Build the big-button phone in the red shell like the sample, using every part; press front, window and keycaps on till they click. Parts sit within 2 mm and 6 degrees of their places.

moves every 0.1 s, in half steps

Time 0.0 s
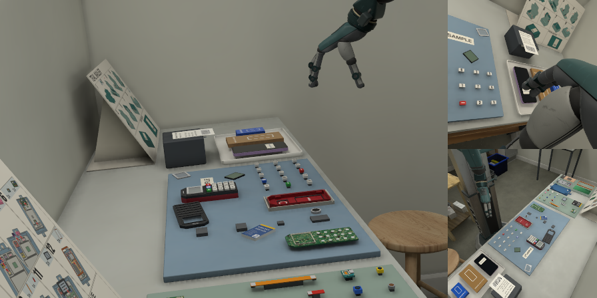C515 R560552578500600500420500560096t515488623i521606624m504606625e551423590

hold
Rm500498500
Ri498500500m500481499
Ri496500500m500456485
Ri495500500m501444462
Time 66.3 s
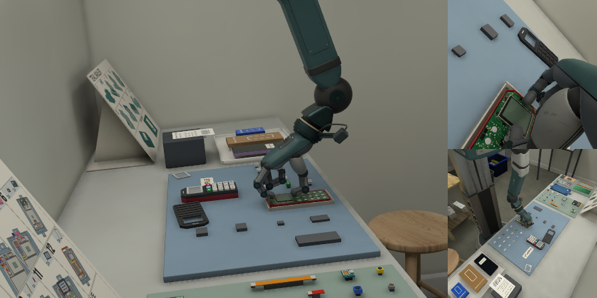C515 R522602531497600502400497492021t516522607i517570608m506545564e533464535

R501482499m500498507
R500486500m500499508
hold
Rm500500504
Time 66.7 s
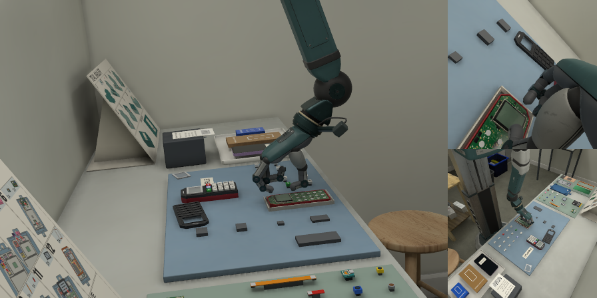C515 R522599531497600502400497492019t516523607i517571608m506544572e533461535

hold
hold
R499488499t499490504i498511506
R491476498t498488507i498512508
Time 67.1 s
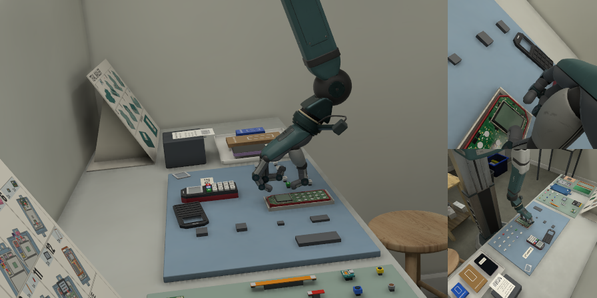C515 R521598530497600502400497491022t516521607i516573609m506543574e533460535

R469470496500498500500i498511507
R443468491503496500500i500505503
R422478488504494498500t499497503
R406492485504492498500t500498502
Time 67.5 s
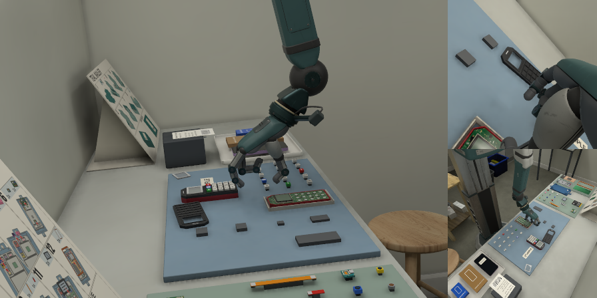C515 R507592529498600503401498488038t514510614i515584616m506543574e532452534

R402498483504492498500
R400498485504492501500
R400500485504494501500
R406506485503494500500
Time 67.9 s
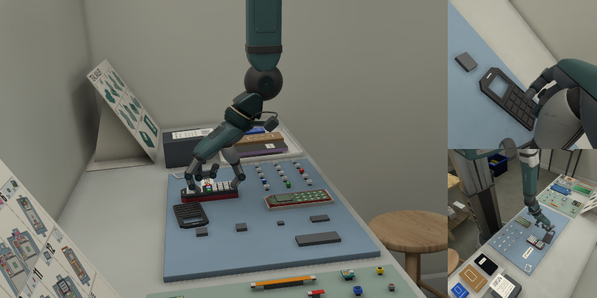C515 R485593526498600507402499482039t515510615i515584616m506543574e532453533

R420520487503494500500
R437532489503496500500
R464534495501498501500
R486528498
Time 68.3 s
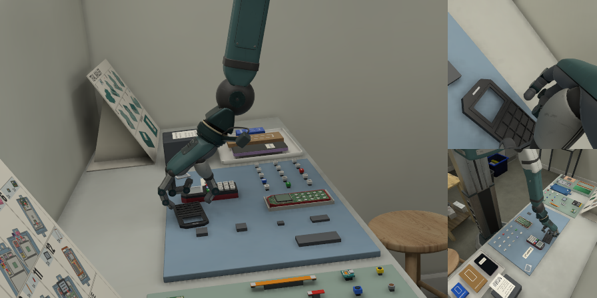C515 R474598524499600508402500480039t515510615i515584616m506543574e533463532

R497516500
hold
hold
R501508499500498500500
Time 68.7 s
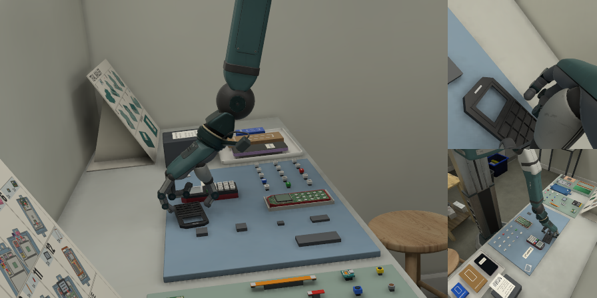C515 R474600524498600508402500480039t515510615i515584616m506543574e534465532

R500516497
R500518497
R499516499
hold
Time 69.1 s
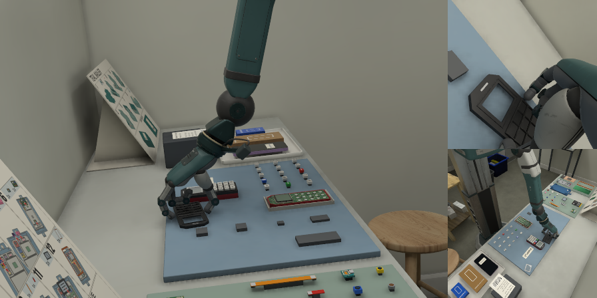C515 R474604523498600508402499479039t515509615i515584616m506543574e535469532

R501506501
hold
Rt501501500
Rt501503496i500497495
Rt500503500i500498500
Rt500506499i500495499m500500497
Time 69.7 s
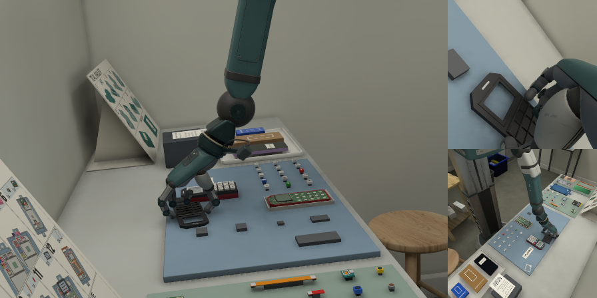C515 R474604523498600508402500479037t515511613i515582613m506543574e535470532

Rt500506499i500495500
R500502500500500500500m500500497
R500502500497504500500m500500497
R500502500496508499500m500500497
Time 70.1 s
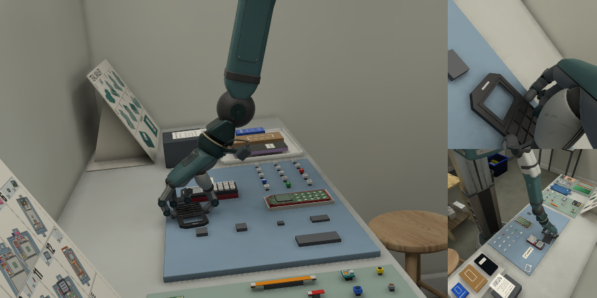C515 R474604523498600508402499480034t515513612i515580614m506544571e535470532

R501502501491514498500t501503500m500500497
R503502503486520498500m500500497
R502502504483524498500
R502502504483526498500m500500497
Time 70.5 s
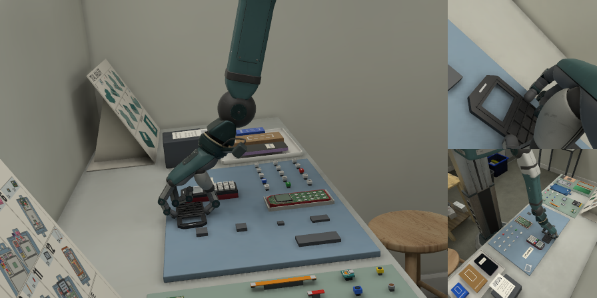C515 R474604523500600498400499494034t515513612i515580614m506544567e535470533

R503502503482526499500
R504502504482526499500
R504502504482526502500
R504502504482524502500
